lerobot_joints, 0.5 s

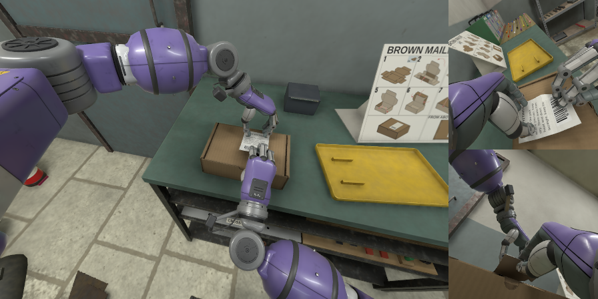R joints 45 22 -75 113 -83 -76 99, 459 18 103, 94 11 -32, 33 -14 93, 0, tips 15 42 124, 21 52 126, 4 55 125, -12 48 121. L joints 112 33 -94 85 110 -51 -32, 538 19 98, -6 -4 -100, -24 97 -2, 34, tips 15 -22 125, 21 -72 125, 4 -71 125, -12 -72 122. Torso joints 431. Base. Head 15 50. Camera 161 19 459, 62 16 -77, 25 -97 0
{"right_j1.pos": 44.7, "right_j2.pos": 22.1, "right_j3.pos": -75.2, "right_j4.pos": 112.8, "right_j5.pos": -83.2, "right_j6.pos": -76.0, "right_j7.pos": 98.7, "right_grip.pos": 0, "right_thumb_x.pos": 14.7, "right_thumb_y.pos": 41.8, "right_thumb_z.pos": 123.9, "right_index_x.pos": 20.7, "right_index_y.pos": 51.7, "right_index_z.pos": 125.8, "right_middle_x.pos": 3.6, "right_middle_y.pos": 54.5, "right_middle_z.pos": 125.5, "right_ring_x.pos": -12.2, "right_ring_y.pos": 47.6, "right_ring_z.pos": 121.3, "left_j1.pos": 112.2, "left_j2.pos": 33.2, "left_j3.pos": -94.4, "left_j4.pos": 85.2, "left_j5.pos": 109.9, "left_j6.pos": -51.0, "left_j7.pos": -31.5, "left_grip.pos": 35, "left_thumb_x.pos": 15.4, "left_thumb_y.pos": -22.5, "left_thumb_z.pos": 124.8, "left_index_x.pos": 21.0, "left_index_y.pos": -71.6, "left_index_z.pos": 125.5, "left_middle_x.pos": 4.2, "left_middle_y.pos": -71.3, "left_middle_z.pos": 125.4, "left_ring_x.pos": -12.1, "left_ring_y.pos": -71.7, "left_ring_z.pos": 121.7, "t1.pos": 431.0, "forward.pos": 0.0, "left.pos": 0.0, "turn_left.pos": 0.0, "pan.pos": 14.7, "tilt.pos": 50.2}

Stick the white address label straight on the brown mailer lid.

{"right_j1.pos": 44.8, "right_j2.pos": 22.0, "right_j3.pos": -75.1, "right_j4.pos": 112.7, "right_j5.pos": -82.9, "right_j6.pos": -75.9, "right_j7.pos": 98.7, "right_grip.pos": 0, "right_thumb_x.pos": 16.8, "right_thumb_y.pos": 50.9, "right_thumb_z.pos": 120.8, "right_index_x.pos": 20.1, "right_index_y.pos": 42.7, "right_index_z.pos": 122.4, "right_middle_x.pos": 4.0, "right_middle_y.pos": 51.6, "right_middle_z.pos": 123.9, "right_ring_x.pos": -12.2, "right_ring_y.pos": 47.5, "right_ring_z.pos": 121.3, "left_j1.pos": 109.8, "left_j2.pos": 32.7, "left_j3.pos": -94.4, "left_j4.pos": 84.0, "left_j5.pos": 109.1, "left_j6.pos": -49.7, "left_j7.pos": -32.8, "left_grip.pos": 36, "left_thumb_x.pos": 15.5, "left_thumb_y.pos": -22.2, "left_thumb_z.pos": 124.9, "left_index_x.pos": 21.0, "left_index_y.pos": -71.7, "left_index_z.pos": 125.2, "left_middle_x.pos": 4.2, "left_middle_y.pos": -71.5, "left_middle_z.pos": 125.5, "left_ring_x.pos": -12.2, "left_ring_y.pos": -72.5, "left_ring_z.pos": 121.7, "t1.pos": 430.9, "forward.pos": 0.0, "left.pos": 0.0, "turn_left.pos": 0.0, "pan.pos": 14.6, "tilt.pos": 50.2}
